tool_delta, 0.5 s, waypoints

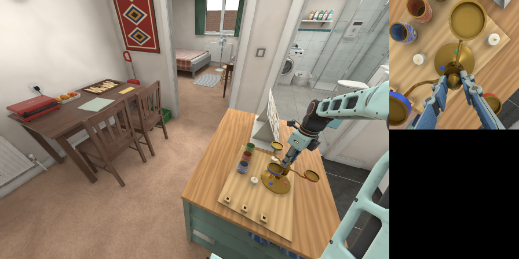R 435 532 415, -1 100 0, 90 1 44, 28. Base. Camera 1508, 0 63 78, 100 0 0

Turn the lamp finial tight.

R497500499500500638472 B500500500
